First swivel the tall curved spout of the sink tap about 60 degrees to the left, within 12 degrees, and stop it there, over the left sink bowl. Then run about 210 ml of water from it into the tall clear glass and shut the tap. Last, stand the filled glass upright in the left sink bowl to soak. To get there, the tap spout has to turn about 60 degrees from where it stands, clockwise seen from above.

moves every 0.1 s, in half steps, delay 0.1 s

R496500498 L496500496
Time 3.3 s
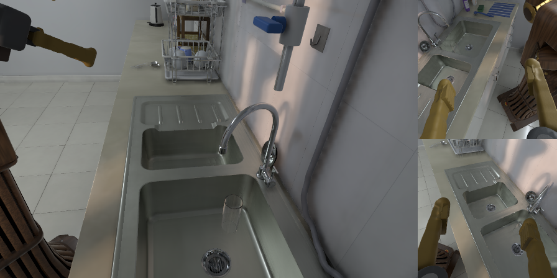C534 R441532360529548583591513460100e383481369 L364526475549553431424489436100e265498477

R500498496
R502502496498500498500
R508506496496500498500
R514512497492500494500e513508529
R522520497488498491500e513506527
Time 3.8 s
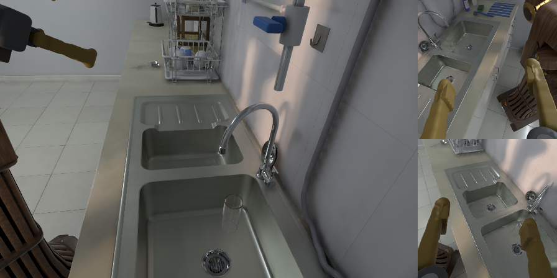C534 R442532360530549582591512460100e384481369 L364526475550553431424488436100e265498477

R530526498483498489500e511506527
R538532498479498487500e513508527
R548538499475498483500e515508527
R556544501471496478500e517508527
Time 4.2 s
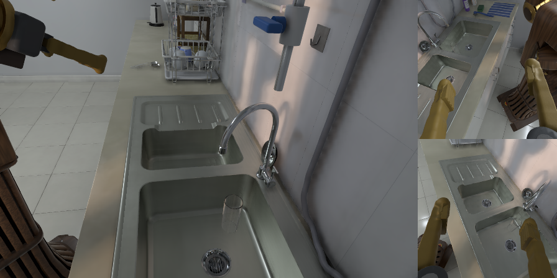C534 R448537360532555577592502460100e384481369 L364526475550553431424488436100e265498477

R562548503467494476500e517508527
R568552504463494474500e517508527
R574552506459494472500e517508525
R580552506456492468500e519508525
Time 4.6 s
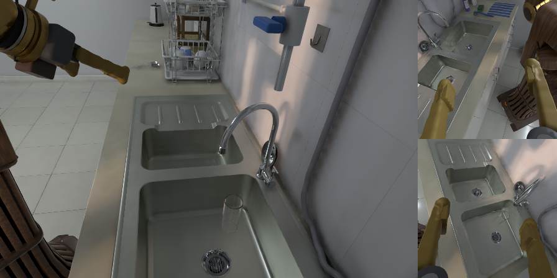C534 R456544361536563569592487464100e386482368 L364526475550553431424488436100e265498477

R584552508452490465500e519508525
R587550513448488463500e519508525
R591548517446488461500e519508523
R593540521444488457500e521508523
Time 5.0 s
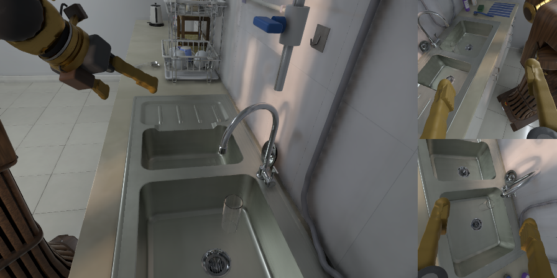C534 R471554363545572553589461478100e387482368 L364526475550553431424488436100e265498477

R593534527442486455500e521508523
R592524533440486453500e521508523
R590516541438486453500e523510521
R586508549438488453500e527510521
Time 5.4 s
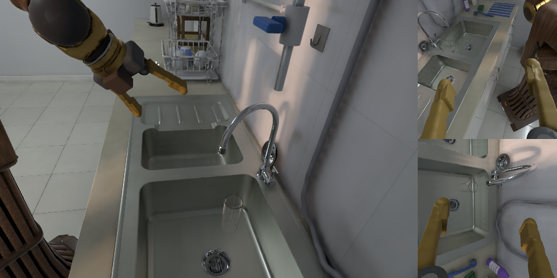C534 R484558367557574537580440497100e388482368 L364526475550553431424488436100e265498477

R581500560440488455500e531512520
R576494576446490455500e539514518
R569490596454492458500e551518513
R558490621470496462500e568524508
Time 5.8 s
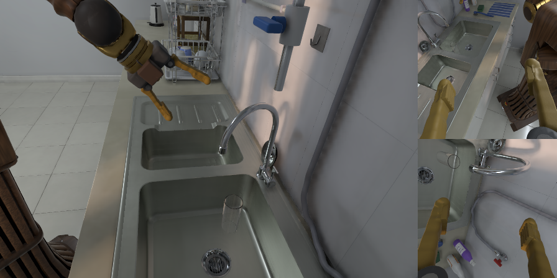C534 R497559377571568519564427523100e391483366 L364526475550553431424488436100e265498477

R546492647491502472500e584530498
R533490666515506481500e601540491
R521480675539510488500e611548486
R509470671556514499500e615558480
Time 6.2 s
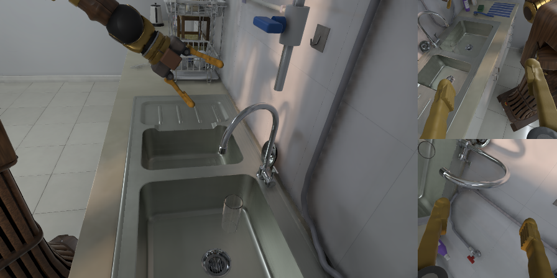C534 R505558399580558515553420527100e401486360 L364526475550553431424488436100e265498477

R500452656570520506500e616566474
R495434632579526512500e614574470
R493418602583530518500e610578468
R494406570585534524500e602582467
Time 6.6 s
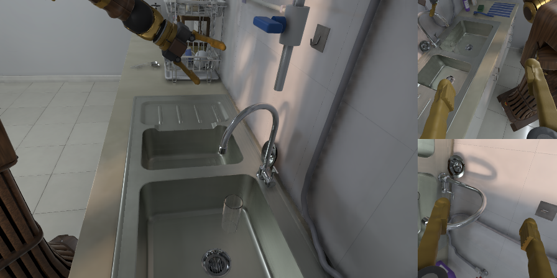C534 R506552423581553525556417493100e415494350 L364526475550553431424488436100e265498477

R496398536583538530500e594586469
R500396502582540534500e586588472
R503402472578540540500e577588476
R507416446572538544500e569586480
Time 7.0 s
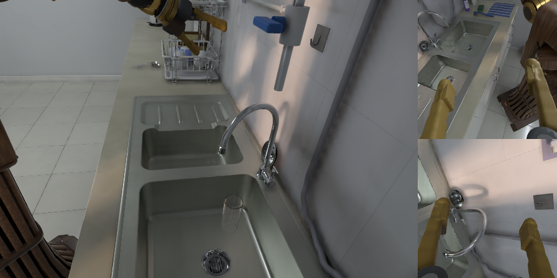C534 R506535430578553532561443445100e427507340 L364526475550553431424488436100e265498477

R508440428564536545500e561584485
R504466418554532547500e555582489
R501492412540528544500e546580492
R497516410528524544500e540576498
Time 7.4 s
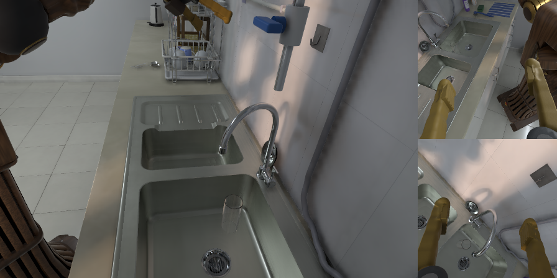C534 R507528421572559537560475424100e435522332 L364526475550553431424488436100e265498477

R495534410518520539500e534570500
R491548409508518534500e528564499
R489554409502514530500e522558497
R485556409497512526500e518552499
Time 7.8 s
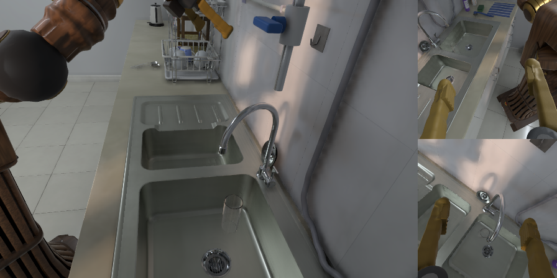C534 R506532408563569536554496416100e439535327 L364526475550553431424488436100e265498477

R485554411493512524500e514544501
R484550415491512520500e512538503
R486544421491510518500
R486538425491510514500
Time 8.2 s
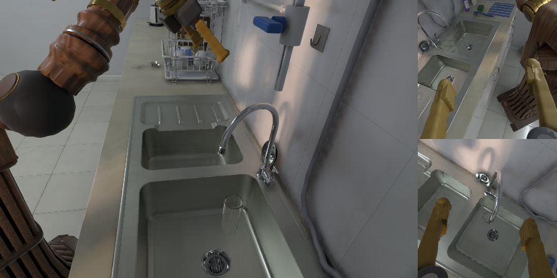C534 R504541395556577531548500412100e440545323 L364526475550553431424488436100e265498477

R487532433493508512500
R487524441493508510500
R489518451496508508500
R490512463496506506500
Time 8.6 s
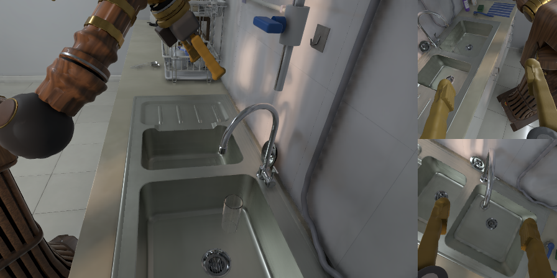C534 R503546385552581526544500410100e439550319 L364526475549553431424488436100e265498477

R493508476
R495504486
hold
hold
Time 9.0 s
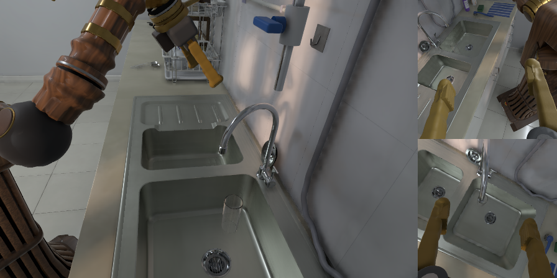C534 R502547382551582524542500409100e439551319 L364526475549553431424488436100e265498477

R496498496
hold
hold
hold
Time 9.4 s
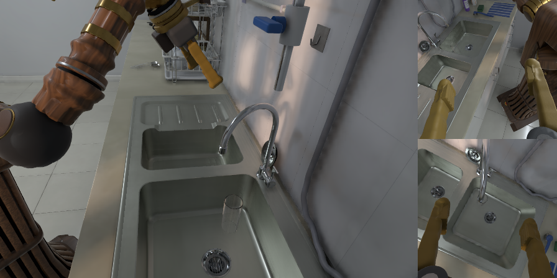C534 R502547381551583524542500409100e439552319 L364526475550553431424488436100e265498477

hold
R496496496
R494496494
hold
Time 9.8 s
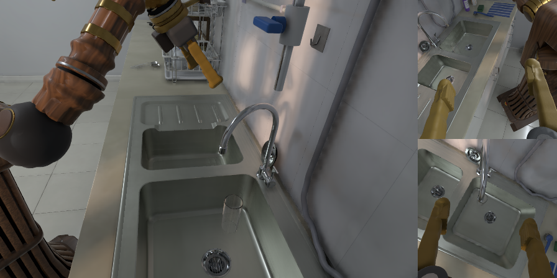C534 R502547381551583524542500409100e439551319 L364526475550553431424488436100e265498477

hold
hold
hold
R496500498 L498502496
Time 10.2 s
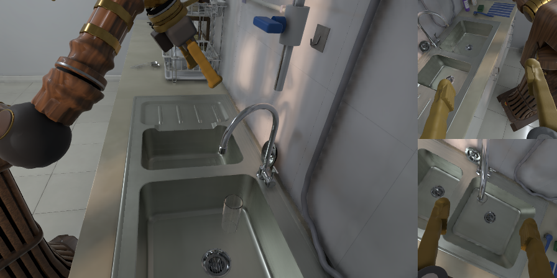C534 R502547381551583524542500409100e439552318 L364526475550553431424488436100e265498477

R496508498e509492522 L498508496e535524518
R496522498e509504522 L496522496e535538518
R496538498e509520522 L496538496e535554518
R498552498e509532520 L496552496e533566518
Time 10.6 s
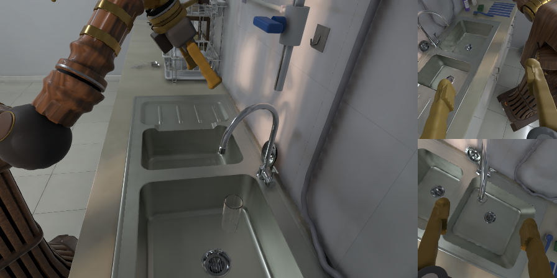C534 R502549381551583524542500409100e439555319 L364528475550553431424488436100e265500477

R498564496e507542516 L498566496e533574520
R498568496e507546516 L498568496e533576520
R496570496e507546516 L498570498e533576520
R496560498e507542518 L498562498e533574518
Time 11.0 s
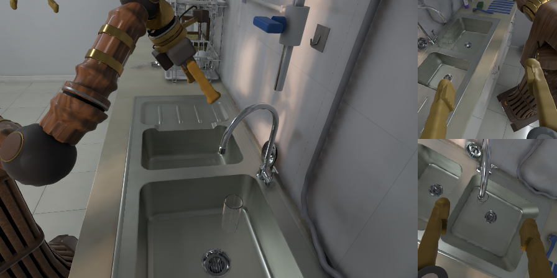C534 R502560381551583524542500409100e439564318 L364539475550553431424488436100e265510477

R496558498e507540520 L496558498e533574518
R496556498e509540520 L496556496e533574518
R498558498e507540520 L496558496e533574518
R498560498e507540518 L498558496e533574518
